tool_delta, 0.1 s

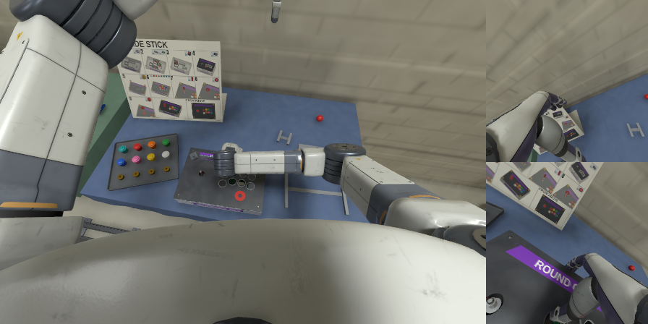R -66 656 354, -8 100 2, 15 -1 99, 82, tips 15 -1 125, 23 96 126, 6 96 125, -10 43 56, -22 42 51. L 65 186 509, 0 100 0, 5 0 -100, 96, tips 15 12 123, 21 -106 124, 4 -106 125, -13 -107 122, -28 -104 102. Base. Head -3 62. Camera 728, 0 88 47, 100 0 0

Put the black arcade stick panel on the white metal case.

R500499506501500500485t502534498i499482501m499482498r500500500l501499501 L500500500 B500500500
